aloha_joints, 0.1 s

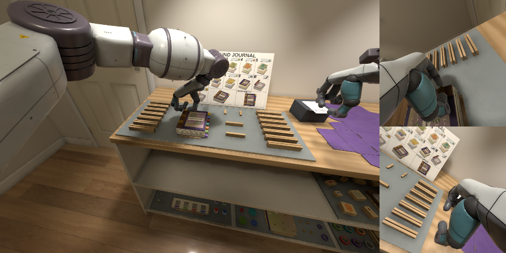R joints 151 70 -103 114 -104 70 -133, 741 -351 172, 0 0 -100, 100 -1 0, 16, tips 24 33 133, 26 84 136, 9 54 93. L joints 142 20 -114 77 93 -110 154, 837 146 55, 0 1 -100, 23 -97 -1, 9, tips 24 -37 133, 26 -78 136, 8 -54 93. Torso joints 272. Base. Camera 265 16 414, 78 15 -61, 18 -98 0
[2.487, 0.345, -1.993, 1.340, 1.631, -1.920, 2.691, 0.07, 0.024, -0.037, 0.133, 0.026, -0.078, 0.136, 0.008, -0.054, 0.093, 2.643, 1.217, -1.789, 1.982, -1.820, 1.227, -2.321, 0.13, 0.024, 0.033, 0.133, 0.026, 0.084, 0.136, 0.009, 0.054, 0.093, 0.272, 0.000, 0.000, 0.000]

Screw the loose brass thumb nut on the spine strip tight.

[2.512, 0.336, -2.035, 1.343, 1.663, -1.893, 2.688, 0.06, 0.024, -0.035, 0.133, 0.027, -0.073, 0.136, 0.008, -0.054, 0.093, 2.644, 1.217, -1.789, 1.983, -1.819, 1.228, -2.321, 0.13, 0.024, 0.033, 0.133, 0.026, 0.084, 0.136, 0.009, 0.054, 0.093, 0.272, 0.000, 0.000, 0.000]
